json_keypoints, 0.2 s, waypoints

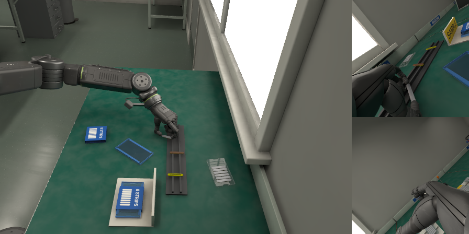R 486 -30 322, -15 98 -10, 98 16 8, 81, tips 13 -10 103, 18 89 104, 3 90 105, -11 90 102, -24 88 86. L 175 713 7, 31 -4 -95, -91 -32 -28, 25, tips 13 -13 90, 13 -65 91, 5 -36 61, -8 -34 55, -18 -33 49. Base. Camera 740 303 630, -63 49 -61, 58 81 5
{"right": {"points": [504.3, -147.7, 333.8, 436.2, -38.0, 317.7, 535.2, -21.6, 325.6], "thumb": [12.5, -10.3, 103.3], "index": [17.8, 89.0, 104.3], "middle": [3.3, 89.6, 105.3], "ring": [-10.6, 89.9, 102.2], "little": [-23.6, 87.9, 85.8]}, "left": {"points": [138.5, 717.6, 120.9, 154.9, 705.5, 0.5, 195.7, 719.7, 13.0], "thumb": [12.9, -13.3, 90.5], "index": [13.2, -65.4, 91.5], "middle": [5.2, -36.4, 61.4], "ring": [-8.0, -34.1, 54.8], "little": [-18.1, -32.9, 49.2]}, "base": [0.0, 0.0, 0.000]}

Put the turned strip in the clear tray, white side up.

{"right": {"points": [504.1, -148.0, 333.7, 436.1, -38.3, 317.7, 535.0, -21.9, 325.7]}, "left": {"points": [138.2, 717.4, 122.2, 155.7, 705.6, 2.2, 194.4, 719.2, 14.1], "thumb": [12.9, -14.6, 90.2], "index": [13.8, -63.7, 91.6], "middle": [5.2, -36.3, 59.3], "ring": [-8.0, -34.1, 53.4], "little": [-18.1, -32.9, 48.2]}, "base": [-0.6, 0.1, 0.000]}
